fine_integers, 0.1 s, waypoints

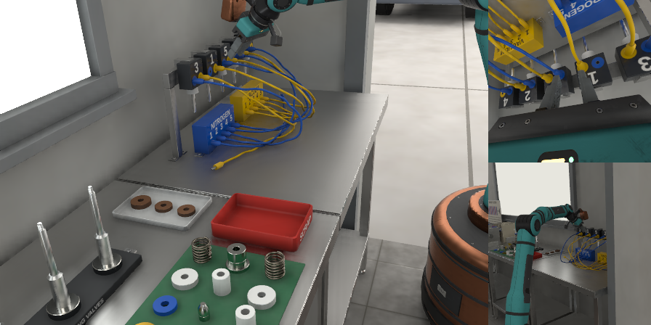R 813 460 1051, 66 -5 -75, 8 100 1, 31. Camera 89 1572 1349, 49 -76 -44, -85 -52 -6
81276,45950,105125,945,24166,-282,3080

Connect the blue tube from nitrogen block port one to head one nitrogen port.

82180,33910,105081,2410,24132,-900,3080
